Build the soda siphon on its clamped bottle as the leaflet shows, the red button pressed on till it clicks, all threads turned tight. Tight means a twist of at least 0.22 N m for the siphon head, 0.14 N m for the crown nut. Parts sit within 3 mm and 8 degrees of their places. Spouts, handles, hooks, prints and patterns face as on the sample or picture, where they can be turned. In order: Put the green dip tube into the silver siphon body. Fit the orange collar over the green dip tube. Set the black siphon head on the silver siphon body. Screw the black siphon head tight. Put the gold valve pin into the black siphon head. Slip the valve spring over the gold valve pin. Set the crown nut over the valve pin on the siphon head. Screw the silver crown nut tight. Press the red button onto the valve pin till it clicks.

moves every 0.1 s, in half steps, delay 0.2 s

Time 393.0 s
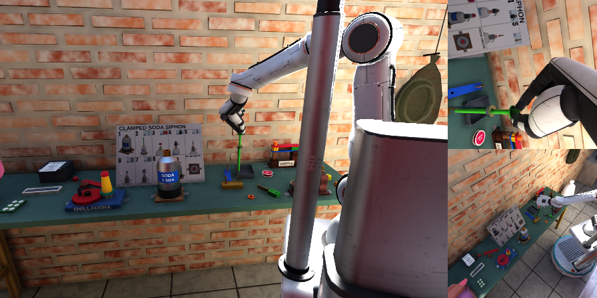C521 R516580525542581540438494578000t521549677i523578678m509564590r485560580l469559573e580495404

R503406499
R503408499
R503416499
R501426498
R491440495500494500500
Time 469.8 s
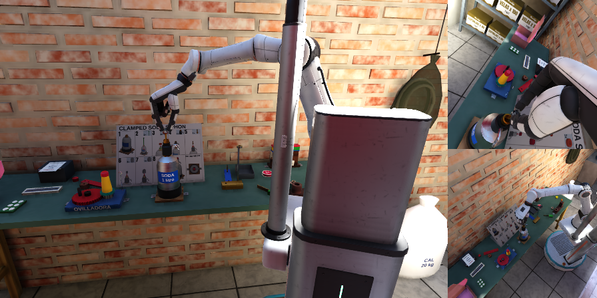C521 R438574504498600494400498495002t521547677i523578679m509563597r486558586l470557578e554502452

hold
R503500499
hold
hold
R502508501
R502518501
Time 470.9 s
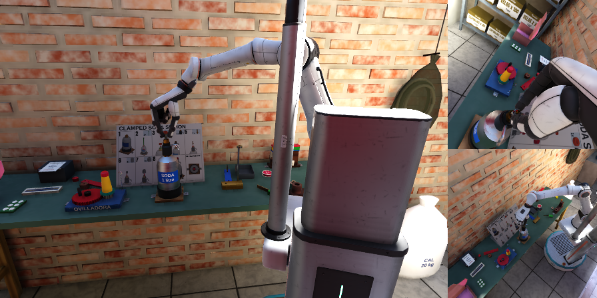C521 R438581504498600493400498495002t521547677i523578679m509563597r486558586l470557578e554503453

R503500499
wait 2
Rt500503499i500498499
R502496501t499500500i500499500
R502494501t500499500i500501500
R503494499t500498500i500501500
R501492498t501498500i500502500
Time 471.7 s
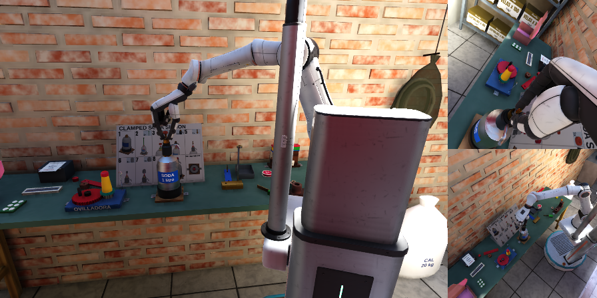C521 R438583504498600494400498495003t521547677i523579679m509563597r486558586l470557578e554503453

R501490498t501497500i500503500
R503482499t500493500i498511500m500500503r500500503l500499502
R504472499t500489499i499516499l500498503
R506460500t500485499i499519499m500500503r500499506l501498504
R510454501t500484500i500518500m499500503r500500503l500500502
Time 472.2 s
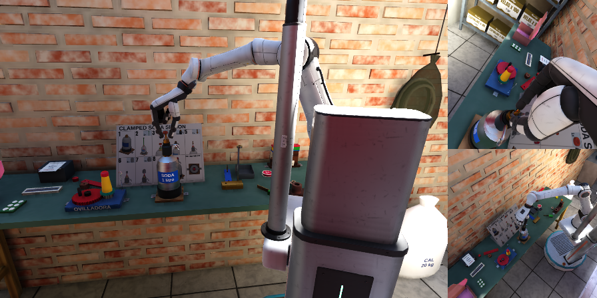C521 R438581504498600494400498495009t522542677i523583679m509563597r486558587l470557579e554503453

R523454501t500483500i500517500m499500503r500500503l501500502
R535458503t500487500i500514500m500500503r499500502l500500502
R535472503t500493500m500500503
R524488504t500499500m500499503
R512498502
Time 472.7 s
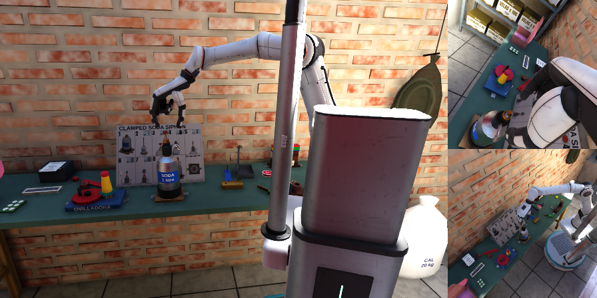C521 R442569505498600494400498495046t521519677i522611678m509563602r486557593l470555583e558501451

hold
R503498499
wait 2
Rt500497501i501505501m500500506
Rt500487502i504517502m499502529
Rt500475500i507522501m498531559
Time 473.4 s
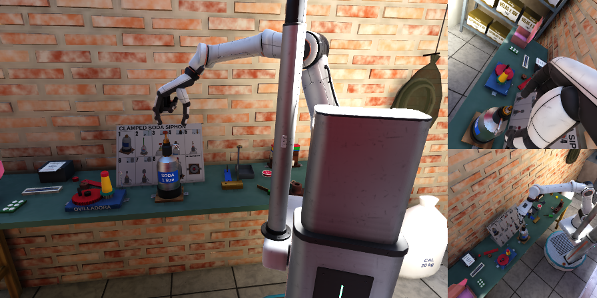C521 R445568505498600493400498495049t522518677i522615678m509562605r486557593l469555584e559500450

Rt500473498i508527498m500577563
Rt500480497i508518497m501574540
Rm502555512
Rm501523500
hold
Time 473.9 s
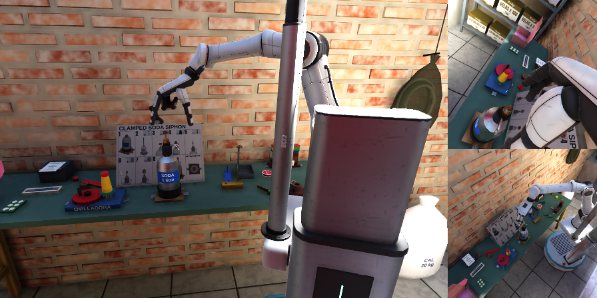C521 R445568505498600493400498495133t521486676i532647678m508634678r486557593l469555584e559500450

R503496499t500502500i500498500m500497499
R507488498t500508501i500492500m500489500
R516482497t500513501i500490500m500488500
R541486497502502501500t500515501m500487500
R567498496t500513500i501492499m500488500
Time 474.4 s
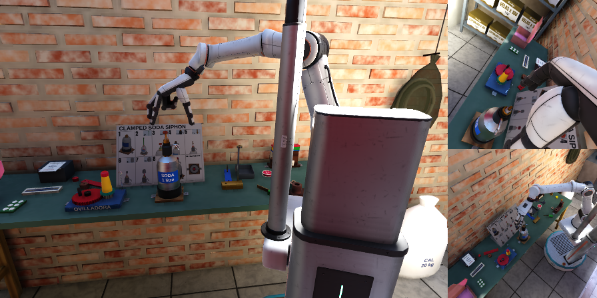C521 R446567505498600493400498495128t522490676i533639679m508640678r486557593l469555584e560500449

R587514494502502501500t500512500i501489500m500488500
R596530491t500512500i500489500m500488500
R598540491501502498500t500512500i500488500m501488500
R598544491501502498500t500511500i500489500m501489500
R599544494501502498500t500508500i500490500m500495500
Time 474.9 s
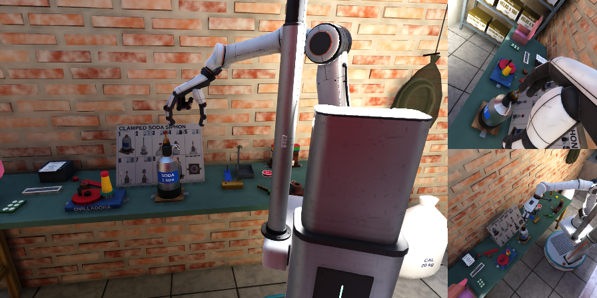C521 R464569504497600495400497496094t522509677i534625678m508623678r486557593l469555584e572496441

R601544496501502496500t500502500i500495500m500496500
R600542498501502496500t500502500i500497500
R599542502m500497500r500500499l501501499
R602540505501500498500t500501500m500499500r500500501l501501500
R603538508501502496500t500502500i500498500m500499500r501500500
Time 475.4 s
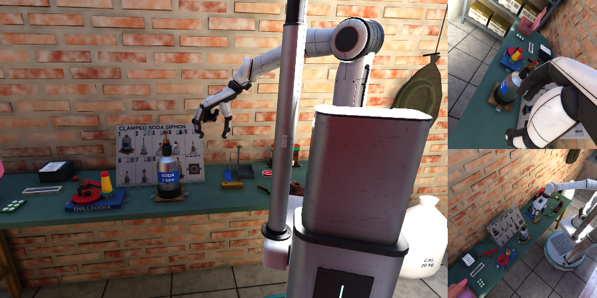C521 R490581502496600497400496499072t522519677i534613678m509612678r486557593l469555584e585494428

R602534512501502496500t500501500i500499500m500501500r500500501l500500501
R600534515
R603534520501500496500
R602534522
R602538524
